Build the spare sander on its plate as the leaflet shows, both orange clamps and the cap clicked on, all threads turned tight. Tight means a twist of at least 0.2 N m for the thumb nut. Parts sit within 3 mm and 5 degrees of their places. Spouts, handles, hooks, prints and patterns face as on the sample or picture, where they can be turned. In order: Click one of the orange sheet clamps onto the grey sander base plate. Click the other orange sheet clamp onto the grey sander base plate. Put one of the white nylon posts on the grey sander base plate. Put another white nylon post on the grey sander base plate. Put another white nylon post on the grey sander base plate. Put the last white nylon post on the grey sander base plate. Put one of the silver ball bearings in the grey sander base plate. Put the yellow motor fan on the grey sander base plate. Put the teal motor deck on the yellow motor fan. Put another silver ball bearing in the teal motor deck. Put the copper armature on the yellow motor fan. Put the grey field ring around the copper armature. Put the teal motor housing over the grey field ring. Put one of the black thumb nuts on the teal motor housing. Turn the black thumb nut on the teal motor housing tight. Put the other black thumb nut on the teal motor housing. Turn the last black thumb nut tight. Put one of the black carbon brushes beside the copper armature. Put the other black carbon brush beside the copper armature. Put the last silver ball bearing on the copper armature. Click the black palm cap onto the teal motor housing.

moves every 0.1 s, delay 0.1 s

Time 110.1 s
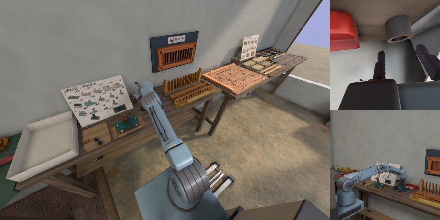C545 R432663462438570535450499413056e480604367

hold
hold
hold
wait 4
R496507498
R493513498
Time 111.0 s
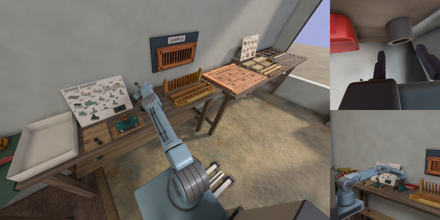C545 R431664462437569535451500413056e480606368

R494517498
R498516499501500500489
R500510499
R500504499
hold
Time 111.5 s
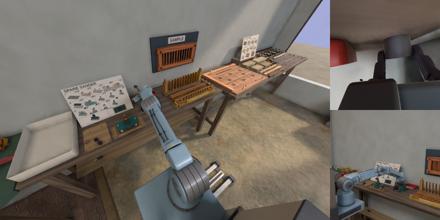C545 R429671461437569536451500413049e479610368

R500501499500500499493
hold
R500501500
R500501500500500500504
hold
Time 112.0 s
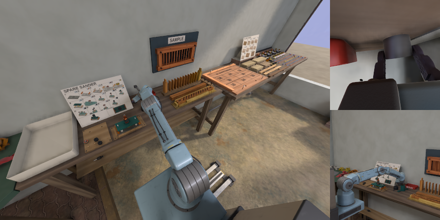C545 R429671461438569536451500413048e478609368

hold
R500491500
R501480499
R504464494
R509455487e495452487
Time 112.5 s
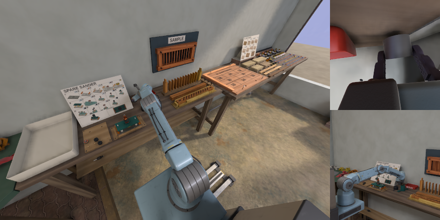C545 R430665461438570536450501413049e478606367

R512452480
R513455474
R513459469499499500500
R512461465499497499500
R509466460499494499500
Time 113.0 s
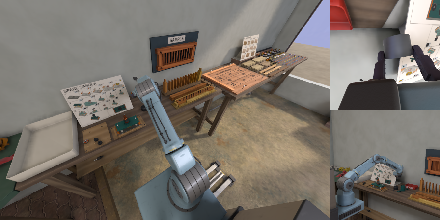C545 R436642448438570535451501413049e478577357

R504473455499491499500
R499481453499489498500
R495486452499487498500
R492492454499485499500
R491495457499485499500
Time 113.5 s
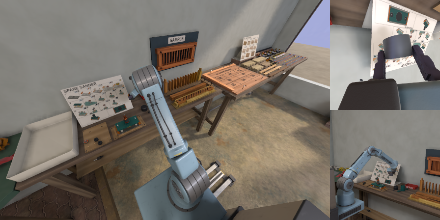C545 R436631423434572522469501405049e481556343

R490497457499486500500
R490498457499486500500
R491498458499485501500
R491498459500485502500
R491501459500486502500
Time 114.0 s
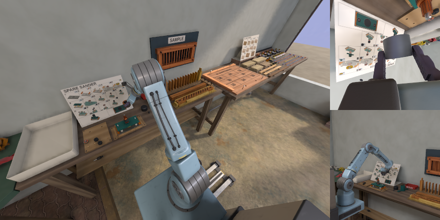C545 R431630401431572504495500400049e484547334

R491505460499487502500
R493511472499490502500
R497515487500495502500
R499511495500498501500
hold
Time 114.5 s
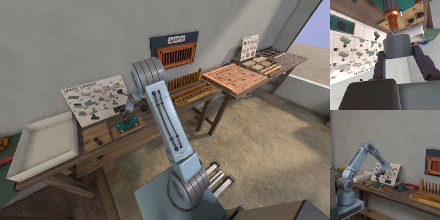C545 R428635386429570491512501401049e485545332

hold
hold
R500507501499500499500
R499514502498500499500
R499520502
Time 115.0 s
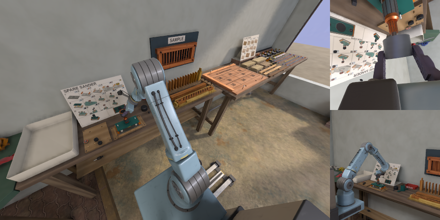C545 R428637386429570491513500401049e484546333

R500521501
R501518500
R500514500
R501512499
R500512499
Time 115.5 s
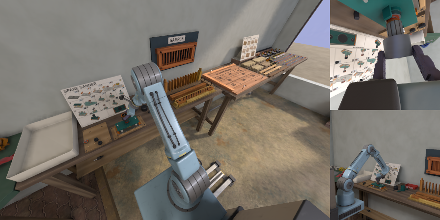C545 R427647386429570490513499401049e482551338

R500511500
R500511500
R501509500
R501507500
hold
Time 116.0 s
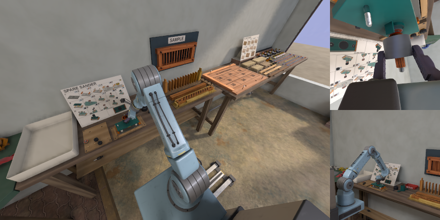C545 R428653386429570490513499401049e481555341

R500501500
hold
hold
R500500500500500500510
R500500501500500500507
hold
